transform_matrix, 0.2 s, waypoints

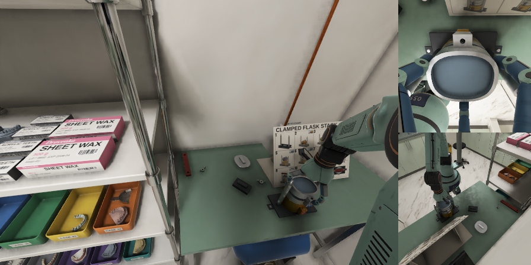R 330 -271 133, 0 0 -100, -52 -86 0, 96, tips 0 -59 147, 47 27 146, -48 27 146. Base. Camera 58 196 663, 79 -13 -60, -16 -99 0
matrix: 0.855 -0.518 -0.003 0.330 -0.518 -0.855 -0.001 -0.271 -0.002 0.002 -1.000 0.133; gripper: 0.096; thumb: 0.000 -0.059 0.147; index: 0.047 0.027 0.146; middle: -0.048 0.027 0.146
base: 0.000 0.000 0.000

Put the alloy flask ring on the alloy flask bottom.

matrix: 0.855 -0.518 -0.002 0.330 -0.518 -0.855 -0.001 -0.271 -0.001 0.002 -1.000 0.129; gripper: 0.081; thumb: 0.000 -0.035 0.145; index: 0.014 0.009 0.139; middle: -0.015 0.009 0.139
